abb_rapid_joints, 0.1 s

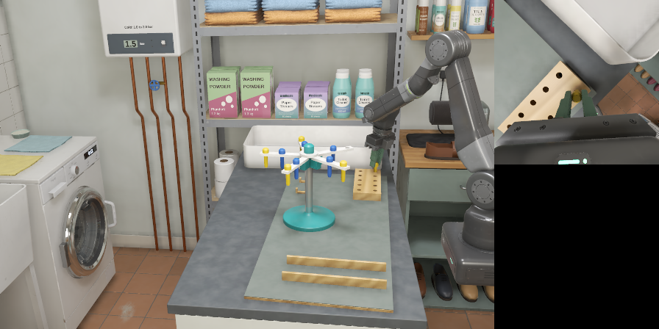R joints 44 33 92 0 45 0, 372 -397 75, 12 -13 -98, -70 -71 0, 19. Torso joints 454. Base. Camera 544 1570 819, 15 -92 -36, -99 -14 -4
MoveAbsJ [44.2,33.1,91.8,-0.5,44.8,0.5], vmax, fine, tool0;
g_MoveTo 18.8;
Set_torso [454.4];
Set_base [0.0,0.0,0.0];

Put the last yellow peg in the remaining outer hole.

MoveAbsJ [44.2,32.1,91.3,-0.5,46.4,0.5], vmax, fine, tool0;
g_MoveTo 0.1;
Set_base [0.1,0.0,0.0];
